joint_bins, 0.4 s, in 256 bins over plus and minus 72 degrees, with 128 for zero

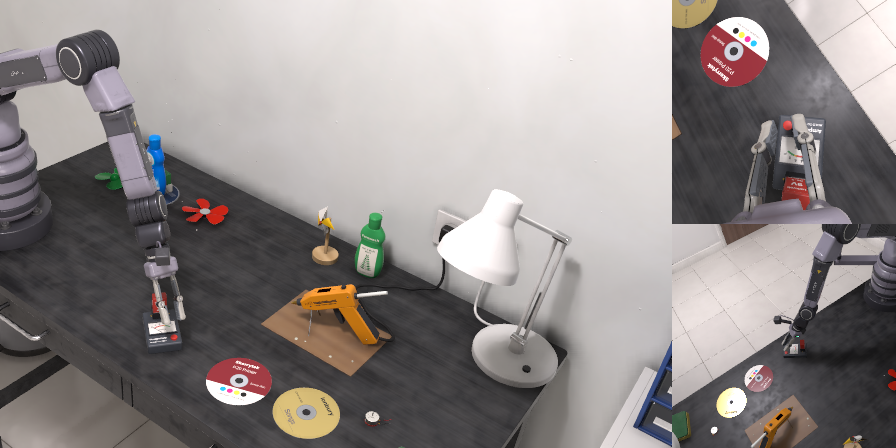R joints 44 59 99 -126 13 -37, 368 -413 79, 22 -47 -85, -90 -44 2, 17. Camera 380 -1561 1060, 20 81 -55, 98 -17 10

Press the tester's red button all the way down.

129 134 123 122 126 132 0
